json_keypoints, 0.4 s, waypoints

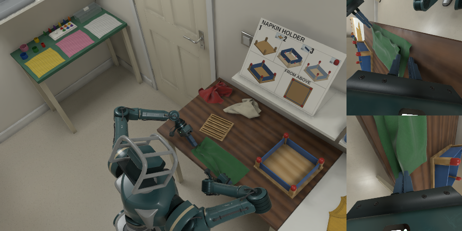R 397 -149 787, 66 -6 -75, 75 -6 66, 2. L 446 163 784, -3 -76 -65, 2 65 -76, 22. Base. Camera -169 -654 2369, 33 53 -78, 73 -67 -14
{"right": {"points": [318.2, -142.6, 877.1, 389.1, -148.6, 779.9, 405.4, -149.9, 794.3]}, "left": {"points": [449.4, 254.4, 862.4, 446.2, 176.7, 768.7, 445.5, 149.7, 800.3]}, "base": [0.0, 0.0, 0.000]}

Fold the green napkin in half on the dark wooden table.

{"right": {"points": [318.1, -142.7, 877.1, 389.0, -148.7, 779.8, 405.6, -149.9, 794.6]}, "left": {"points": [451.6, 243.3, 863.9, 448.3, 165.3, 770.4, 447.8, 138.4, 802.1]}, "base": [0.1, 0.0, 0.000]}
